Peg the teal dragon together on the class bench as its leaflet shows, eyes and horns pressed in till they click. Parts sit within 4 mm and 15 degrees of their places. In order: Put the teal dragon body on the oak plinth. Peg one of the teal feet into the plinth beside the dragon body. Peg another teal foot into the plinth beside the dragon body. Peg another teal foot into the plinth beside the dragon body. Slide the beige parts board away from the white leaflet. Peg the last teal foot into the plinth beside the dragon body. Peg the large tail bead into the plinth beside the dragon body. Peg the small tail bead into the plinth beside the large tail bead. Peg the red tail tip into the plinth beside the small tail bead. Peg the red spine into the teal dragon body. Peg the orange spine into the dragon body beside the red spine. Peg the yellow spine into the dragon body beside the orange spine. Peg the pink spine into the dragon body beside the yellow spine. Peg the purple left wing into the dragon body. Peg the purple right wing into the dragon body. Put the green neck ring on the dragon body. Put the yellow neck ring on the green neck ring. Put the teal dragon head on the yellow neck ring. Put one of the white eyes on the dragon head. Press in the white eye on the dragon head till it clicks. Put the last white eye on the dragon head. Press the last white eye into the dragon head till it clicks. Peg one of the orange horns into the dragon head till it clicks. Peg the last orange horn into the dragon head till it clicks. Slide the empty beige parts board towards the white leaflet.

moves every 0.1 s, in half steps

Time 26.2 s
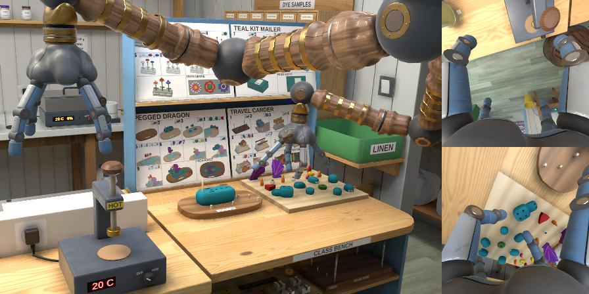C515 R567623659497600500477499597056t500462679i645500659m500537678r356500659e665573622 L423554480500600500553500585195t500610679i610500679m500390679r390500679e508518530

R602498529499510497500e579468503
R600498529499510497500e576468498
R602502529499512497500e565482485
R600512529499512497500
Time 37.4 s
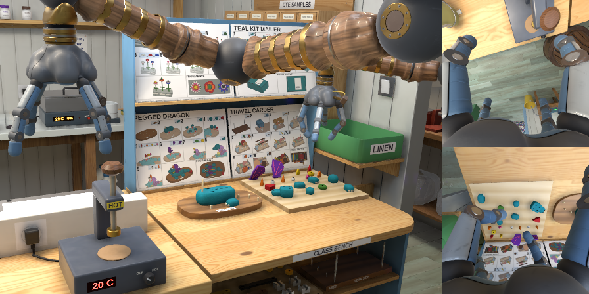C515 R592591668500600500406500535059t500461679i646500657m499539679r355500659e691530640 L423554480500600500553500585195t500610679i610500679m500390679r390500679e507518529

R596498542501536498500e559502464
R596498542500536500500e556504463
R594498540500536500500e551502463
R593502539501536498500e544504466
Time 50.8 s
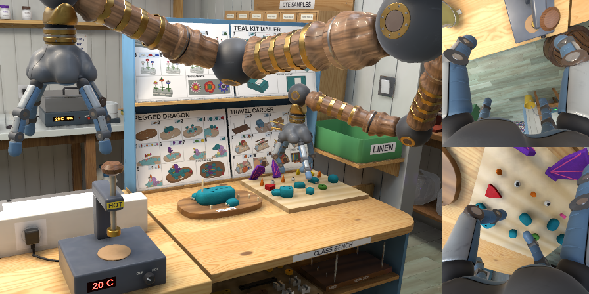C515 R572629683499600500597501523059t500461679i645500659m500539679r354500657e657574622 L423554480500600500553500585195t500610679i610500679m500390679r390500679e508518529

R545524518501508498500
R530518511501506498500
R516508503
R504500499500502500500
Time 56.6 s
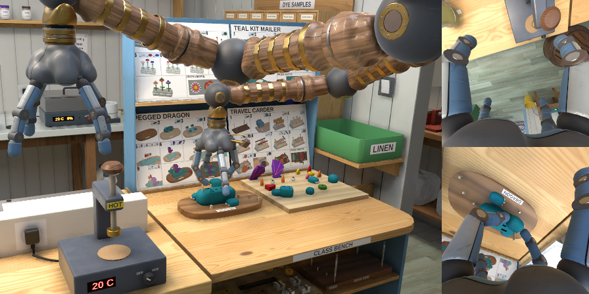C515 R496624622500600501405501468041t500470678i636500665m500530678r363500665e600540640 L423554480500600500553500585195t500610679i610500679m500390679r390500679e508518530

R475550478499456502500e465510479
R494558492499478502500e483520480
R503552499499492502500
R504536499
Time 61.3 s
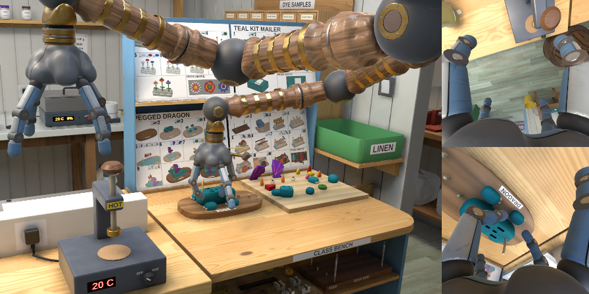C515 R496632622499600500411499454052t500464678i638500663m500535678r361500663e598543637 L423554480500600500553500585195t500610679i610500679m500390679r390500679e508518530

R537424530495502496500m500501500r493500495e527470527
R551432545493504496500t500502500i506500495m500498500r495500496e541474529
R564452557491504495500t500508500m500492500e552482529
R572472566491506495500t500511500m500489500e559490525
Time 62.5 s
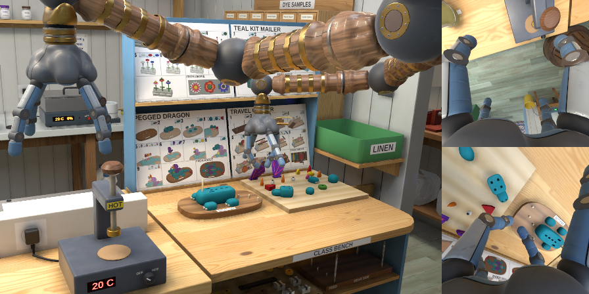C515 R541619664505598482407498463018t500481679i646500658m500519679r356500660e637536650 L423554480500600500553500585195t500610679i610500679m500390679r390500679e508518530

R575498567493506496500t500502499i496500503m500497498r501500500e530494503
R575498567493506496500t500501499i499500500m500498499r498500498e526492504
R576498565493504496500t500501499i497500502m500498499r499500499e520490504
R575498567493504496500i497500503m500499500r498500498e513488504
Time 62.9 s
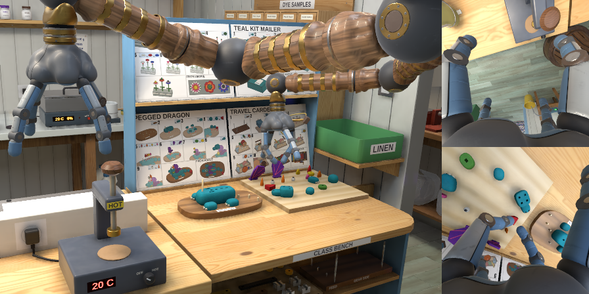C515 R556619677507597477406498466014t500483678i643500659m500517677r359500662e646534651 L423554480500600500553500585195t500610679i610500679m500390679r390500679e508518530

R575498567493506496500i497500503r499500499e510488503
R576500565493506496500i496500504r500500499e503490503
R574508565493504496500i496500503e492494504
R566522558495504496500i496500503r498500498e480500504
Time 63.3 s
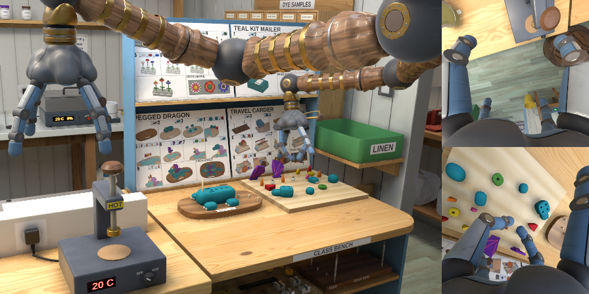C515 R575621694508595469404499471014t500483678i638500664m500516677r364500666e649532651 L423554480500600500553500585195t500610679i610500679m500390679r390500679e508518529

R544542539497504497500i498500501e469510499
R522556517499502497500i499500501
R506552502501502498500
R499536496
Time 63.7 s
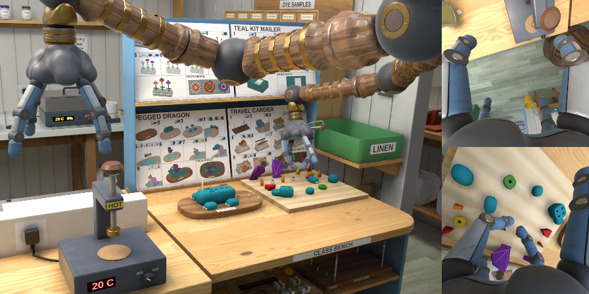C515 R579632699509594466404499473014t500483678i637500665m500516677r364500666e645536650 L423554480500600500553500585195t500610679i610500679m500390679r390500679e508518529

R499518496503500499500
R501504496
Ri501500499
hold
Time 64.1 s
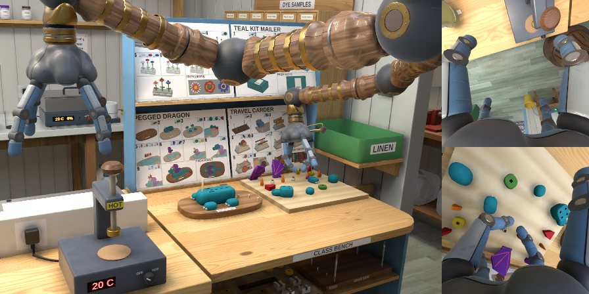C515 R579633699509594467404500473014t500483678i637500665m500516677r364500666e644537650 L423554480500600500553500585195t500610679i610500679m500390679r390500679e508518529

Ri500500499
Ri499500500
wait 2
R501496496
hold
R501496496
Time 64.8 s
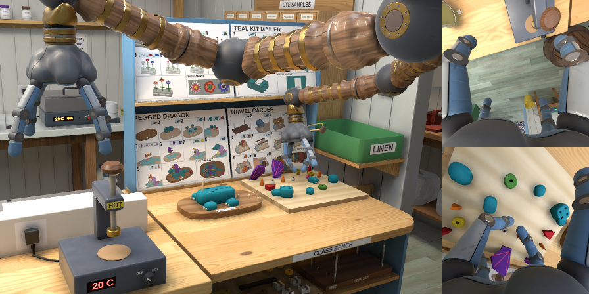C515 R579633698509594467404500473014t500483678i636500665m500516677r364500666e644537650 L423554480500600500553500585195t500610679i610500679m500390679r390500679e508518529

R499496496
hold
R501496496
hold
Rr495500496
R501500496t500499500i503500498m500501500
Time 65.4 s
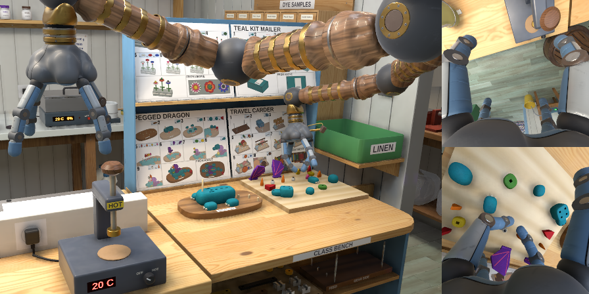C515 R579633698509594467404500473014t500483678i636500665m500516677r364500666e644537650 L423554480500600500553500585195t500610679i610500679m500390679r390500679e508518529

R499504497t500497501i506500495m500504501
R499506497t500495501i508500494m500506501r495500496
R499506497i507500495r495500496
Rr495500496
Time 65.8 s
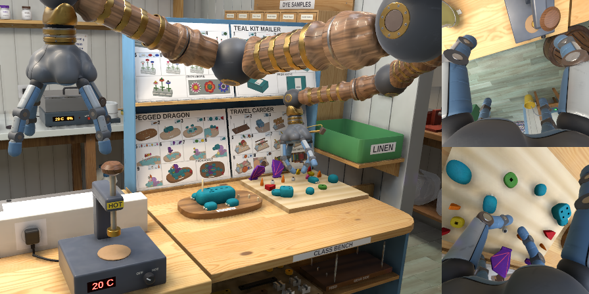C515 R579635699509594467404500473023t500478679i644500659m500521678r360500663e643538649 L423554480500600500553500585195t500610679i610500679m500390679r390500679e508518529

Ri502500498r495500495
Rr496500496
Rr496500496
hold
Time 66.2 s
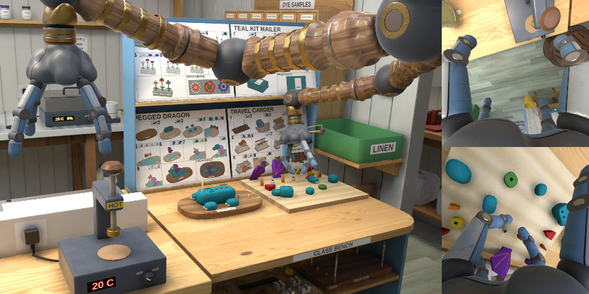C515 R579635699509594467404500473025t500478679i642500661m500522678r358500661e643538649 L423554480500600500553500585195t500610679i610500679m500390679r390500679e508518529

Ri503500497
R501498496i503500497
R501506498i503500497
R497516501i503500497
R498520499i503500497
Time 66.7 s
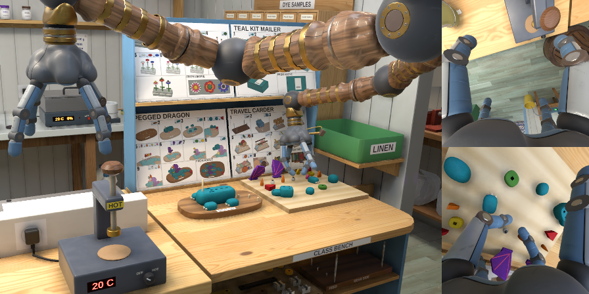C515 R578637699509594467404500473025t500478679i640500663m500522678r358500661e641539649 L423554480500600500553500585195t500610679i610500679m500390679r390500679e508518529

R501518496i503500497
R503508490i503500497
R507500485
R508496480i505500496
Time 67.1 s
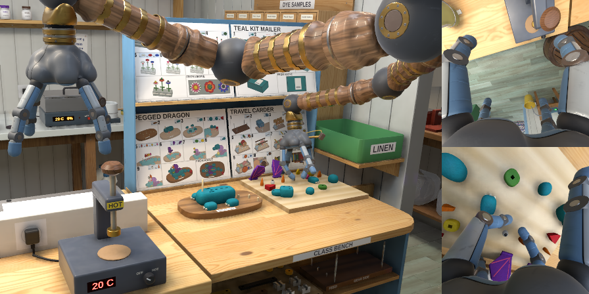C515 R579640698509594467404500473025t500478679i637500665m500522678r357500660e641540648 L423554480500600500553500585195t500610679i610500679m500390679r390500679e508518529

R510498476500502500500r494500494
R512498468r495500495e520502498
R512498460498502499500i505500496r499499499
R516498455498504499500i505500496r499499499
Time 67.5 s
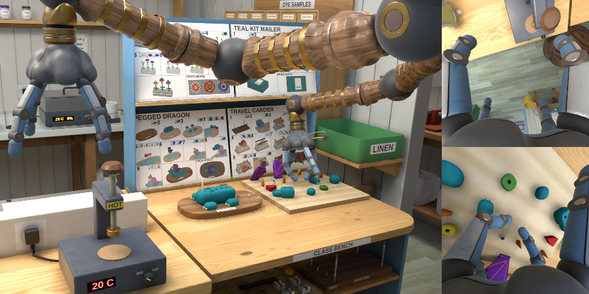C515 R581640692509594468404500474025t500478679i642500661m500522678r351501655e649541648 L423554480500600500553500585195t500610679i610500679m500390679r390500679e508518529

R517498451498504499500
R518498449498504499500
R515498450498504499500i502500498
R515498450496504501500
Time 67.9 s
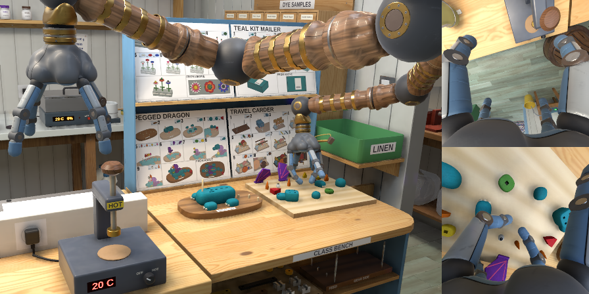C515 R584640684508595468403500476025t500478679i644500659m500522678r350500653e660544644 L423554480500600500553500585195t500610679i610500679m500390679r390500679e508518529

R515500450496504501500r502499502e526510489
R516500448496504499500r504499503
R518500449496504499500r505499505
R517502451494506498500r505500504
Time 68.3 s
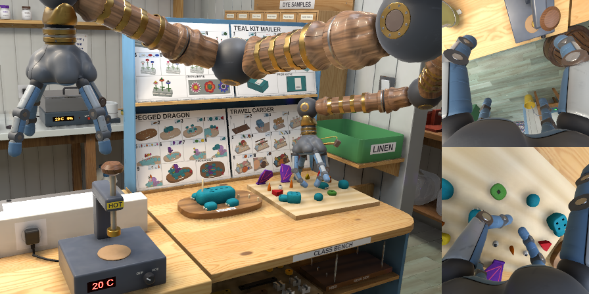C515 R587639672506595469402500479025t500478679i644500659m500522678r350499654e670547641 L423554480500600500553500585195t500610679i610500679m500390679r390500679e508518529

R515502450494506498500
R515502450494504498500r504500503
R515502450492504498500r504500502
R515502452492506498500e514510488
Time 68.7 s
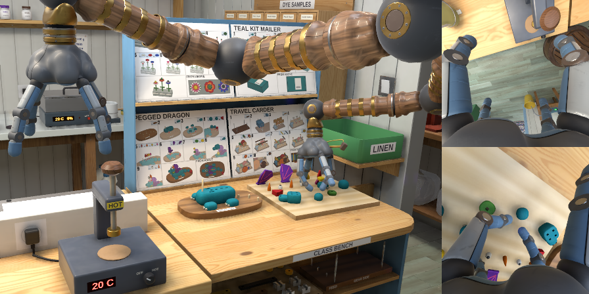C515 R590639662505595469401500483025t500478679i644500659m500522678r353500656e678550636 L423554480500600500553500585195t500610679i610500679m500390679r390500679e508518529

R515504452492506500500r500500499e514508490
R513504458492506500500r499500498
R512504462r498500497
R510504468492504498500r498500496
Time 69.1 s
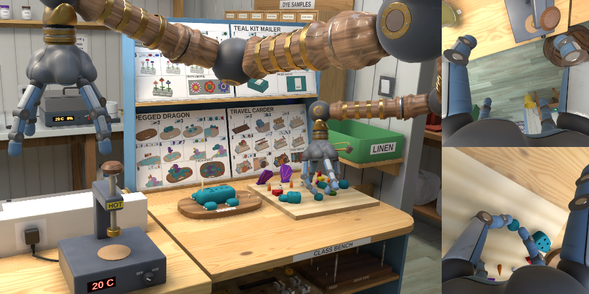C515 R593639653503595469401499487025t500478679i644500659m500522678r352500656e684551633 L423554480500600500553500585195t500610679i610500679m500390679r390500679e508518529

R508502473r499500498
R507502477492502498500r498499497
R505502483r498499496
R504502489494502498500r497499496
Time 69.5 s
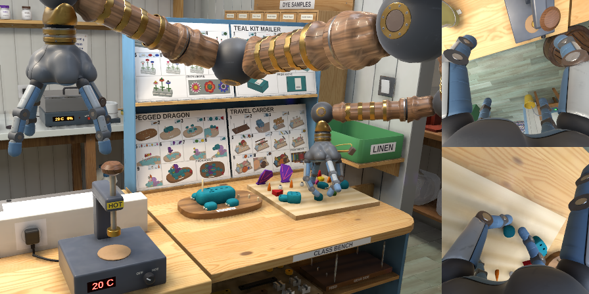C515 R594639649503595468401500488025t500478679i644500659m500522678r350501654e686552631 L423554480500600500553500585195t500610679i610500679m500390679r390500679e508518529

R502500494r496499495
R501492503r496499494
R500480508r496499494
R498468508r497499495
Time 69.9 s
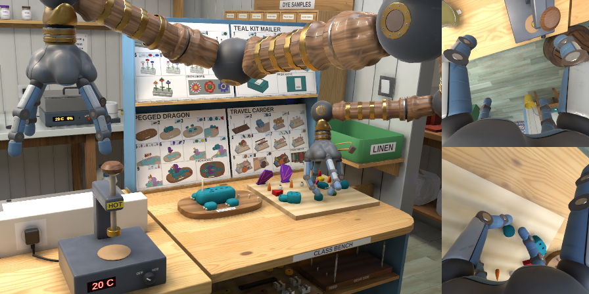C515 R594637650504594467401500489025t500478679i644500659m500522678r350500654e686552631 L423554480500600500553500585195t500610679i610500679m500390679r390500679e508518529

R499458502r500501500
R501458498r501500501
R501466498r501501501
R501480498
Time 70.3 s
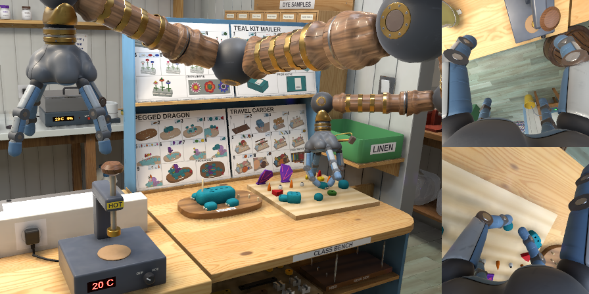C515 R594629650504594466401500489025t500478679i644500659m500522678r354500657e686549633 L423554480500600500553500585195t500610679i610500679m500390679r390500679e508518529

Rr499500499
Rr499500499
R501498496
hold
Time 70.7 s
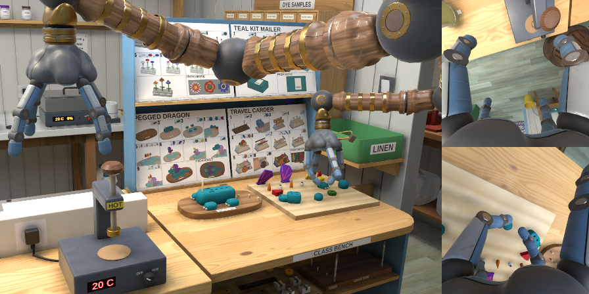C515 R594629650504594466401500489025t500478679i644500659m500522678r355500658e686548633 L423554480500600500553500585195t500610679i610500679m500390679r390500679e508518529

hold
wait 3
R501500498
hold
R499498497
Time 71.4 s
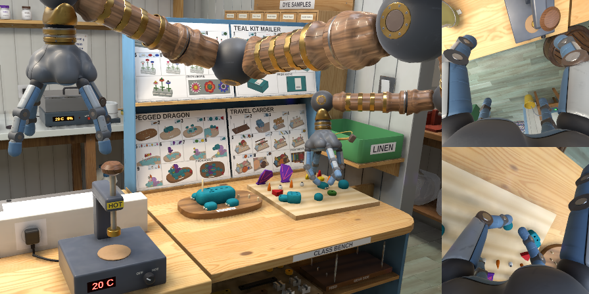C515 R594629651504594466401500489025t500478679i644500659m500522678r355500659e686549633 L423554480500600500553500585195t500610679i610500679m500390679r390500679e508518529

hold
hold
R500482508t500497500m500504500
R495466524503504499500t500491500m500509500
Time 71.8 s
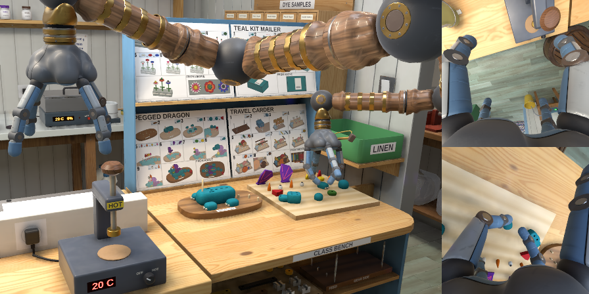C515 R593628651504594466401500489025t500478679i644500659m500522678r355500659e686548634 L423554480500600500553500585195t500610679i610500679m500390679r390500679e508518529

R491458541506508494500t500486500m500514500e476468530
R489458557512512489500t500483500m500518500e465460539
R484470572515516486500t500482500m500519500e452464540
R478482585515518486500t500488500e441466540
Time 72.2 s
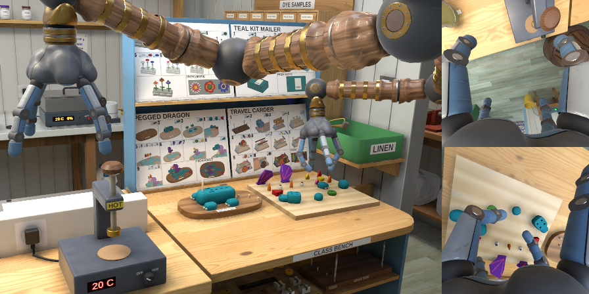C515 R591620662507596471400507497056t500462679i644500659m500537678r355500659e680540641 L423554480500600500553500585195t500610679i610500679m500390679r390500679e508518529

R478490592517518486500
R480496592517518486500
R480498590517518484500
R478498592519518485500
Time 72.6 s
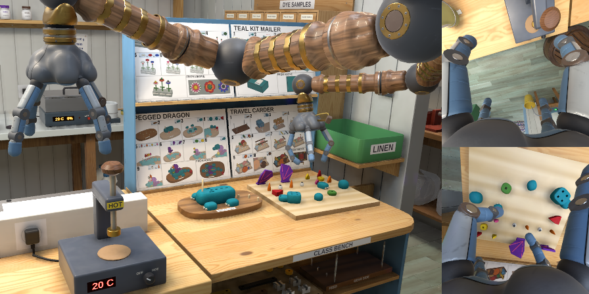C515 R586619686516597481403519514076t500452679i644500659m500548678r355500659e665534648 L423554480500600500553500585195t500610679i610500679m500390679r390500679e508518529

R478498592519518485500
R481504588519518485500e409474522
R483526576519518485500
R487550561519516487500
